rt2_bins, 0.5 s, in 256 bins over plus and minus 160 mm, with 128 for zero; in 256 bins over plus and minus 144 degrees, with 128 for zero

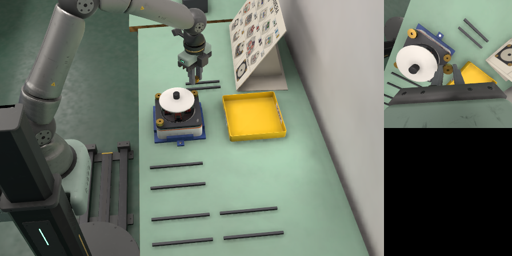R 291 -471 949, 0 0 -100, 67 -75 0, 22. Base. Camera -815 -398 1912, 67 -3 -74, -8 -100 -3

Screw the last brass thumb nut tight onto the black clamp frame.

0 47 130 130 128 128 156 255 128 128 128
